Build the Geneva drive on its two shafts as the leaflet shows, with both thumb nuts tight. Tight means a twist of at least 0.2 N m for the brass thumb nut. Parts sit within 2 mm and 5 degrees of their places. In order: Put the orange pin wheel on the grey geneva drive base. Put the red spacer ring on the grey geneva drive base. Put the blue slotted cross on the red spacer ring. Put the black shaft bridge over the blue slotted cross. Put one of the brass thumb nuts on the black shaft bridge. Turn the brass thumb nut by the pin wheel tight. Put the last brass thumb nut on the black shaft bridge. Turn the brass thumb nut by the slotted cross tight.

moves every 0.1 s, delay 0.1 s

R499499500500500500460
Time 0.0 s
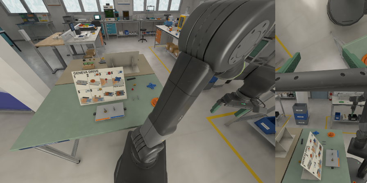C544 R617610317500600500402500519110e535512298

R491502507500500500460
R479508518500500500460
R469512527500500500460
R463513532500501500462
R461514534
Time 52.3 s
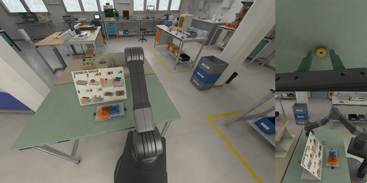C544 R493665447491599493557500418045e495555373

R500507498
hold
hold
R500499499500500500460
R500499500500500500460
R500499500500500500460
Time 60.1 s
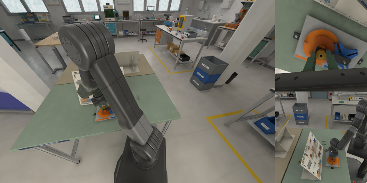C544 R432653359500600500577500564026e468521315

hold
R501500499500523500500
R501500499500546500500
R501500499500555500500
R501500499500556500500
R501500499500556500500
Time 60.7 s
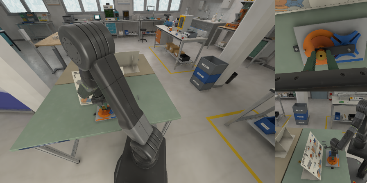C544 R433654359500600500600500505026e468521315

R501500499500555500500
R500500499500555500500
R500500499500555500500
R500500499500555500500
R500500499500555500500
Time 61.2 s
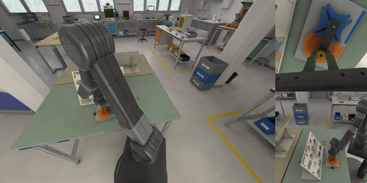C544 R433654359500600500555500417026e468521315

R500500499500555500500
R500500499500555500500
R500500499500555500500
R500500499500555500500
R500500499500555500500
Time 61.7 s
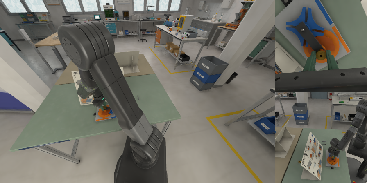C544 R433654359500600500457500410026e468521315

R500500500500555500500
R500500500500555500500
R500500500500555500500
R500500500500555500500
R500500500500555500500
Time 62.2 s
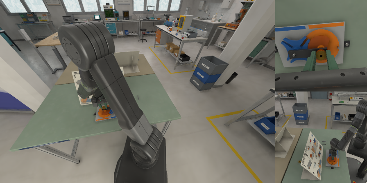C544 R433654359500600500400500491026e467522315

R500500500500555500500
R500500500500555500500
R500500500500556500500
R501500500500555500500
R501500500500555500500
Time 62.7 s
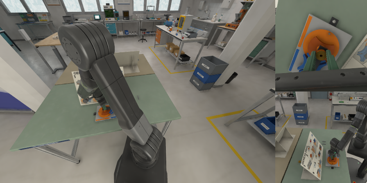C544 R432654359500600500441500581026e467522315

R501500500500555500500
R501500500500555500500
R501500499500551500500
R501500499500532500500
R501500499500512500500
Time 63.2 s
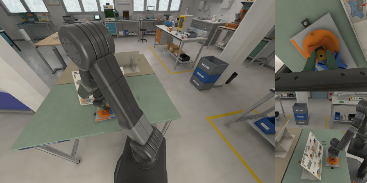C544 R433654359500600500533500594026e468521315

hold
hold
R501500499500500500510
hold
hold
hold
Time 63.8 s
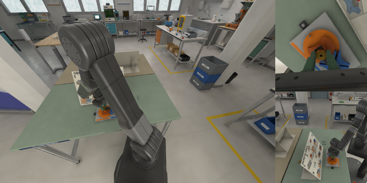C544 R433654359500600500538500593035e468521315

R501499500500496500500
R501499500500476500500
R501499500500456500500
R500500500500447500500
R500500500500445500500
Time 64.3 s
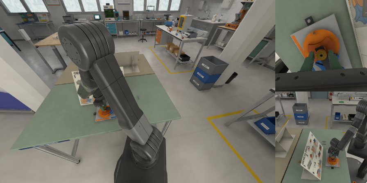C544 R433654359500600500504500600036e468521315

R501499500500444500500
R501499499500445500500
R501499499500445500500
R501500500500445500500
R501500500500445500500
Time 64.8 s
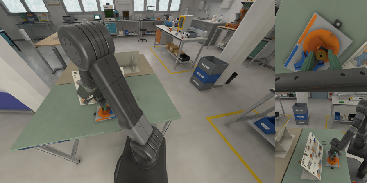C544 R432654359500600500416500555036e468521315

R501500500500444500500
R501499499500444500500
R501499499500445500500
R501499500500445500500
R501500500500445500500
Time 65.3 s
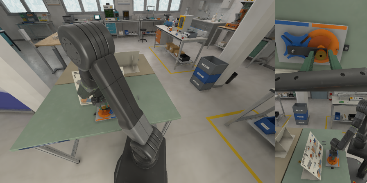C544 R433654359500600500411500455036e468521315

R501500500500445500500
R501500499500445500500
R501499500500444500500
R501499500500444500500
R501499500500445500500
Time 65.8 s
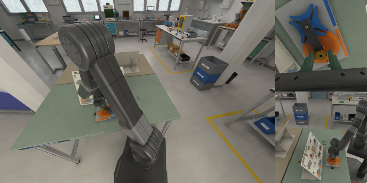C544 R433654359500600500494500400036e468521315

R501500499500445500500
R501500499500445500500
R500500500500445500500
R500499500500444500500
R501499500500444500500
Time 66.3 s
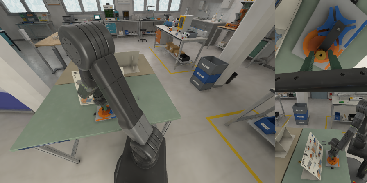C544 R433654359500600500583500444036e468522315

R501499499500445501500
R501500499500449501500
R501500500501468500500
R501499500501488500500
hold
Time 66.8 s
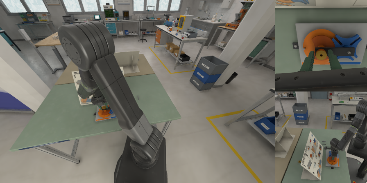C544 R433654359500600500596500530036e468522315

R501499500500501500464
R501500500
hold
hold
hold
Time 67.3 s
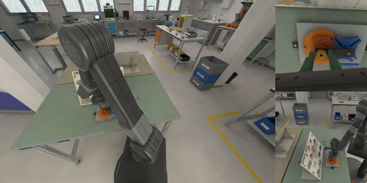C544 R433654359500600500595499531026e468521315

hold
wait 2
R500500499500523500500
R500500499500546501500
R500500499500554501500
R500500499500555500500
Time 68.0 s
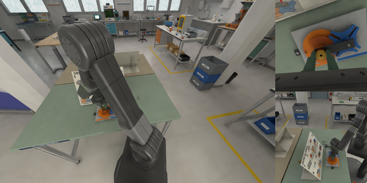C544 R433654359500600500599500488026e467521315

R500500499500556500500
R500500499500556501500
R500500499500555501500
R500500499500555500500
R500500500500556501500
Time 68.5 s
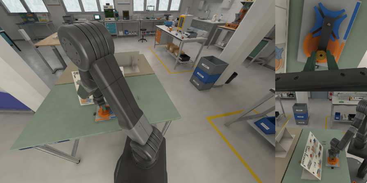C544 R432654359500600500540500408026e467522315

R500499500500556501500
R500499500500555501500
R500500499500555500500
R500500499500556500500
R500500499500556501500
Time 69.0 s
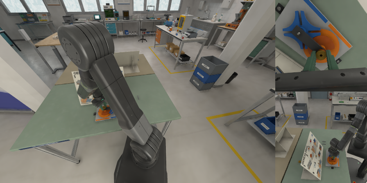C544 R432654359501600500441500419026e467522315

R501500499500555501500
R501499499500555500500
R501499499500556500500
R501500499500556500500
R500500499500555500500
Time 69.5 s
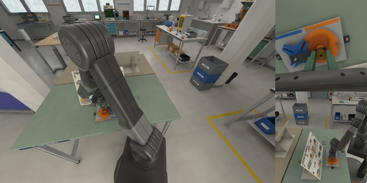C544 R433654359500600500401500511025e467522315

R500500499500555500500
R500500499500555500500
R500499499500555500500
R500499499500556500500
R500500499500556500500
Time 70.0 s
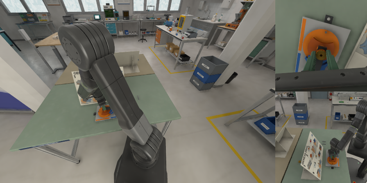C544 R433654359500600500458500591025e467522315

R500500499500555500500
R500500499500551500500
R500500499500532500500
R500499499500512500500
hold
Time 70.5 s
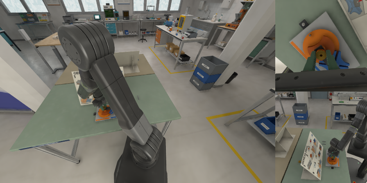C544 R433654359500600500537500593025e467522315

hold
R500499499500499500510
hold
hold
hold
R502500500500496501500
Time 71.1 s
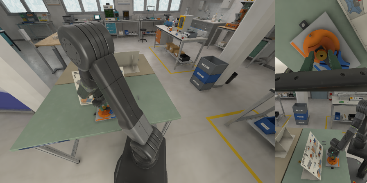C544 R432654359500600500537500593035e467522315

R502500500500477501500
R501500500500456500500
R500499500500446500500
R501499500500445500500
R501499499500445500500
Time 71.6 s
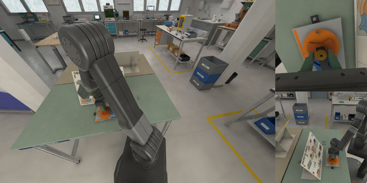C544 R433654359500600500484500599035e467522315

R501500499500445500500
R501500500500445500500
R501500500500445500500
R501499500500444500500
R501499499500444500500
